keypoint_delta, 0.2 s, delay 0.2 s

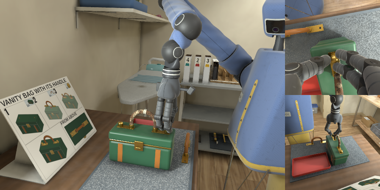R 105 332 788, 0 100 -1, -46 0 -89, 6, tips 0 -15 175, 15 15 177, -15 11 176. Camera 496, 1 27 96, 100 -5 0

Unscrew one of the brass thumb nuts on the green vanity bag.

R498501501481499495516499502t500508497i500492497m500497499
